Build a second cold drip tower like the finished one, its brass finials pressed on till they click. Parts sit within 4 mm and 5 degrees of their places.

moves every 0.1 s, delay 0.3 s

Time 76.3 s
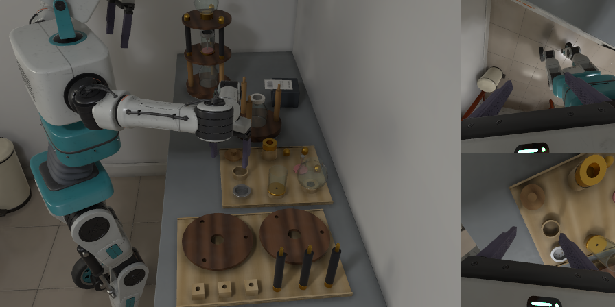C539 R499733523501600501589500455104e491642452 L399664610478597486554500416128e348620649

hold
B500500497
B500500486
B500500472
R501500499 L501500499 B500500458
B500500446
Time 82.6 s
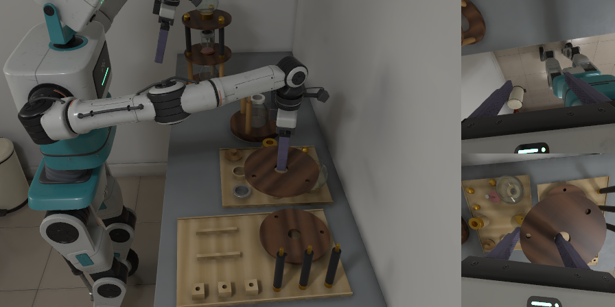C539 R536693480500600500483500401084e466632456 L440665585474597498506500400128e415620645

L499500501 B500500556
B500500563
R500499501 B500500569
B500500574
R499499501 B500500577
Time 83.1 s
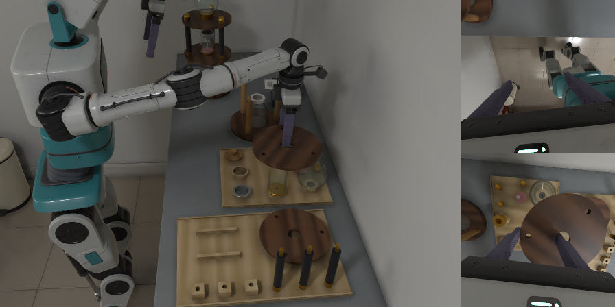C539 R541693510500600500501500400084e474632471 L427665596475597494524500403128e395620650

L499500500 B500500577
B500500576
B500500573
B500500569
B500500563
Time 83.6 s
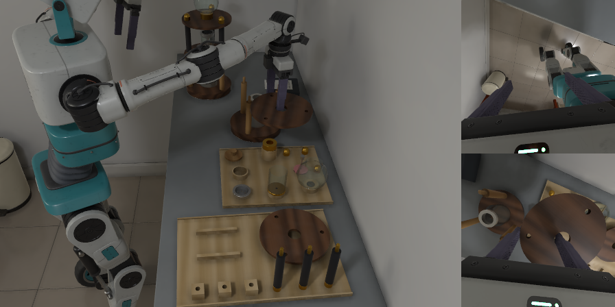C539 R536693559500600500530500405084e484632502 L403665608478597487550500414128e357620651

B500500556
R501499499 B500500547
B500500537
L501500500 B500500526
R501499499 B500500514
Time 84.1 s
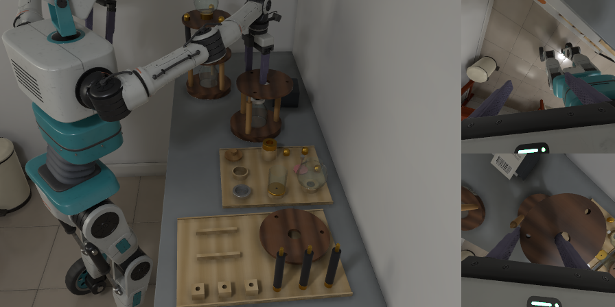C539 R522693597500600500552500415084e484632530 L380665613482597482570500428128e325620642

R501500498 L501500500
R501500498
hold
hold
hold
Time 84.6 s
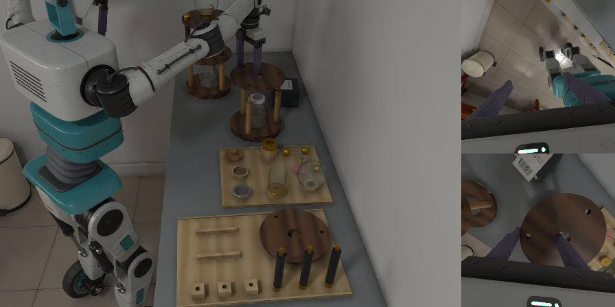C539 R517693606500600500558500418084e484632539 L374665613483597480575500433128e314620638

R500506500
R501513500500501500500
R501516499
R501514499499501499500
R500512499
R499509500
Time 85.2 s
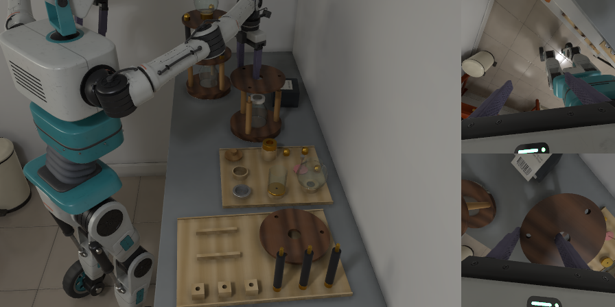C539 R517696606500600500557500418084e484633538 L374665613483597480574500433128e315620638

R500509500500500500500
R500511500
R500512500
R500511500
R500506500
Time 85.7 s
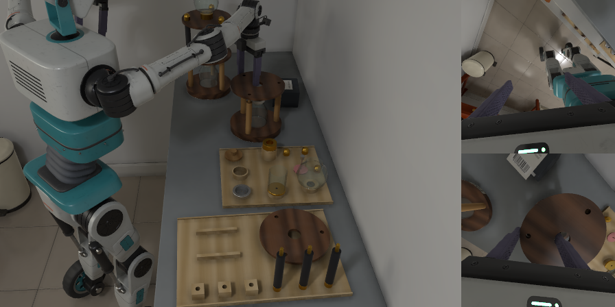C539 R517703606500600500556500417084e486636538 L374665613483597480574500433128e315620638

hold
hold
R500501500500500500513
hold
hold
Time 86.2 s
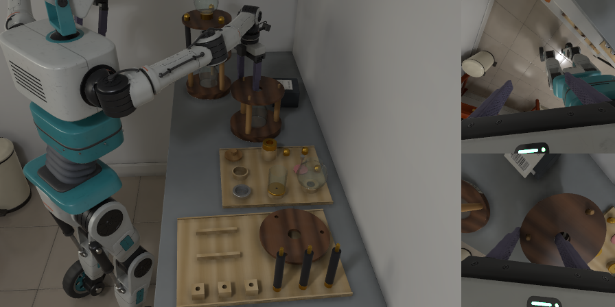C539 R517707606500600500556500417084e486638538 L374665613483597480574500433128e315620638

hold
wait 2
R500495500
R500487500
R500476498
R501465495
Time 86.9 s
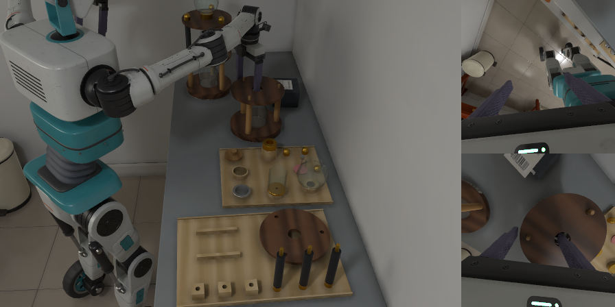C539 R517707606500600500556500417097e486639538 L374665613483597480574500433128e315620638

R505470488501504498500
R509488478502509495500
R513501470503512493483
R514506465504513493500
R512507464504513493500
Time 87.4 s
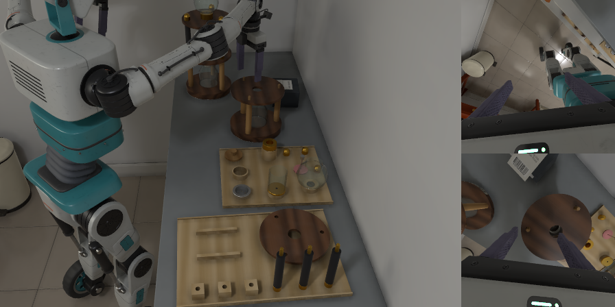C539 R518695603502600501554500416097e488632534 L374665613483597480574500433128e315620638

R509506472503510495500
R506504482502506497500e505495480
hold
R500501498
R500500499499500500500
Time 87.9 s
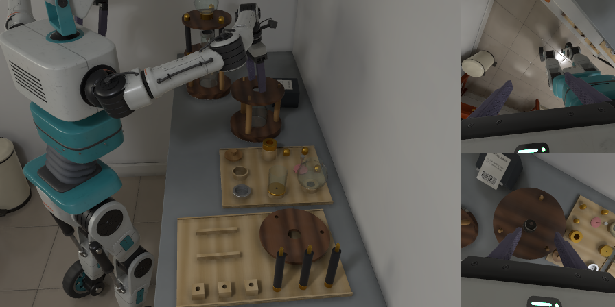C539 R525697586515599506534500406080e499628509 L374665613483597480574500433128e315620638

R500500499
B500500499
B500500492
B500500479
B500500465
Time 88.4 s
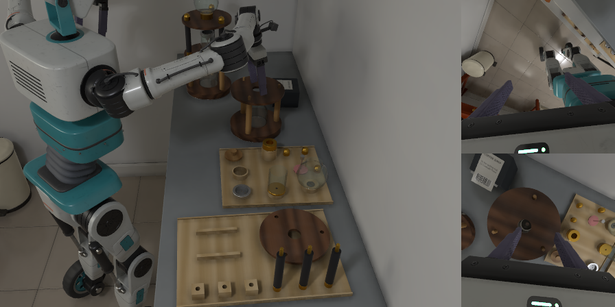C539 R526697584517598505532500405080e499626507 L374665613483597480574500433128e315620638

B500500452
R501500499 L501500500 B500500442
R501500498 L501500500 B500500434
L501500499 B500500429
B500500428
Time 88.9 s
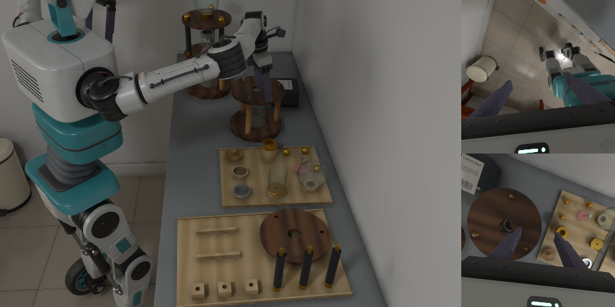C539 R531697569517598504522500403080e497626494 L384665613481597482567500426128e327620643

B500500430
B500500435
B500500443
R499500501 B500500454
B500500467
